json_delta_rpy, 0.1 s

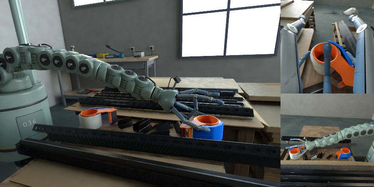R 914 292 81, 90 23 -37, -12 -69 -72, 126, tips 0 -100 191, 95 -31 192, 40 55 192, 23 -32 116, -58 -19 192. Camera 1040 -326 352, -55 79 -27, 83 56 -5

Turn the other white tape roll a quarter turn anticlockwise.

{"arm": {"position": {"x": -2.5, "y": -0.6, "z": -0.5}, "rotation": {"roll": 0.0, "pitch": -0.1, "yaw": 1.8}, "grip": 0.61}}
